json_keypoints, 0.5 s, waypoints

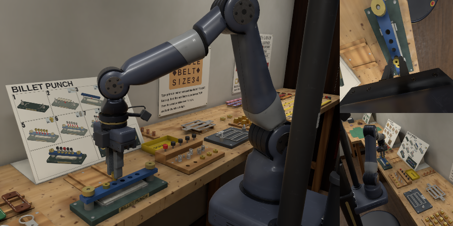R 298 386 85, 0 0 -100, -100 -1 0, 16. Base. Camera -239 779 413, 65 -72 -26, -74 -68 3
{"arm": {"points": [297.2, 386.2, 205.2, 315.8, 386.3, 85.2, 279.3, 386.0, 85.1]}, "base": [0.0, 0.0, 0.000]}

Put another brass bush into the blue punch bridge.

{"arm": {"points": [297.5, 387.0, 182.9, 308.0, 387.2, 62.9, 288.0, 387.1, 62.8]}, "base": [0.0, -0.1, 0.000]}
